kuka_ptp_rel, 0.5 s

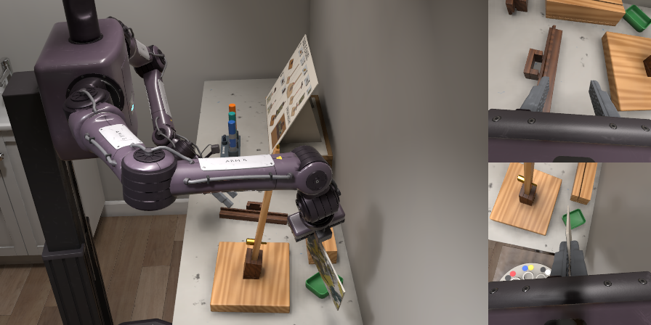R joints 97 68 -104 77 -69 34 1, 531 -368 328, 12 53 -84, 96 16 24, 3. L joints 27 54 -99 113 31 -36 -117, 377 97 98, 66 -32 -68, -28 -94 17, 58. Torso joints 915. Base. Camera 287 -1319 1161, 8 83 -55, 99 -12 -4

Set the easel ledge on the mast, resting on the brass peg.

R: PTP_REL {A1 0.01, A2 0.04, A3 0.01, A4 0.06, A5 0.01, A6 -0.02, A7 0.02}
R: GRIP(0.0)
L: PTP_REL {A1 0.59, A2 -0.23, A3 -1.15, A4 -3.65, A5 0.73, A6 -1.86, A7 -6.41}
